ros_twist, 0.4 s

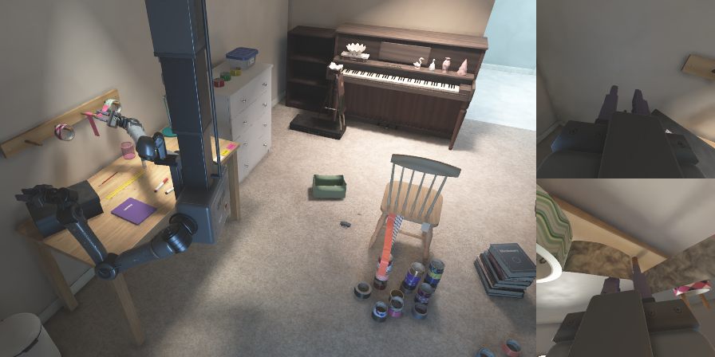R 792 -513 1114, 95 8 30, 15 71 -69, 26. L 701 247 1116, 100 1 -7, 1 -100 0, 28. Base. Camera -515 1270 2077, 13 -80 -59, -99 -16 0

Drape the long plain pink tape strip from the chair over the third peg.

right_twist: {linear: {x: -0.013, y: -0.034, z: -0.033}, angular: {x: -0.28, y: 0.30, z: -0.22}}
right_gripper: {position: 0.026}
left_twist: {linear: {x: 0.000, y: 0.000, z: 0.000}, angular: {x: 0.00, y: 0.00, z: 0.00}}
left_gripper: {position: 0.028}
cmd_vel: {linear: {x: 0.000, y: 0.000}, angular: {z: 0.000}}
